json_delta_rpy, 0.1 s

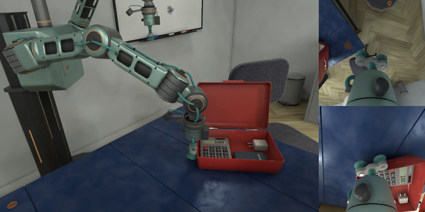R 674 -458 784, -1 0 -100, 14 99 0, 40. L 530 2 1089, 0 0 -100, 0 100 0, 40. Camera 606 -1030 1228, -5 90 -43, 100 3 -6

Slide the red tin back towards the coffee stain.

{"right": {"position": {"x": 6.6, "y": 3.3, "z": -0.2}}}
